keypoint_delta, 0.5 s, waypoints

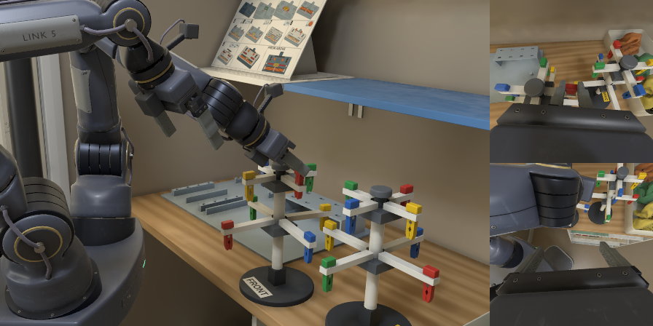R -86 192 840, 38 83 40, 72 0 -69, 110. L 112 291 990, 70 62 36, 44 4 -90, 23. Base. Camera 597, 0 28 96, 100 -2 0

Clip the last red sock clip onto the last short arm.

R500500500 L501518501504503486491501513 B500500500
